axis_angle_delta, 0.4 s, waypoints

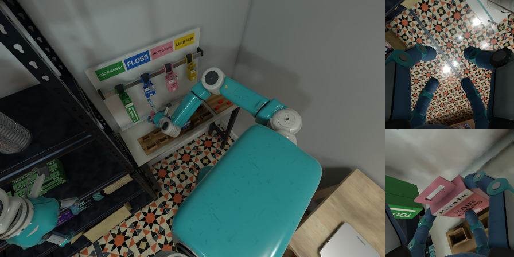R 594 -115 157, 85 -19 -49, -48 11 -87, 124, tips 0 -98 105, 32 0 124, 0 39 123, -32 0 124. L 294 359 516, 1 0 -100, 0 -100 0, 48, tips 0 31 123, 30 0 124, 0 -30 124, -30 0 124. Base. Camera 61 186 976, 33 -39 -86, -75 -67 1

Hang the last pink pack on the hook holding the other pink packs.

right position: -0.9 -8.3 4.6; rotation: 0.19 0.14 -0.97 0.4; gripper: 12.4; thumb: 0.0 -0.1 0.0; index: -1.4 0.0 -0.4; middle: 0.0 0.1 0.0; ring: 1.4 0.0 -0.4
left position: 0.0 0.0 0.0; rotation: -0.18 0.95 -0.26 0.4; gripper: 4.9; thumb: 0.0 0.0 0.0; index: 0.1 0.0 0.0; middle: 0.0 -0.1 0.0; ring: -0.1 0.0 0.0
base: 0.0 0.0 0.0
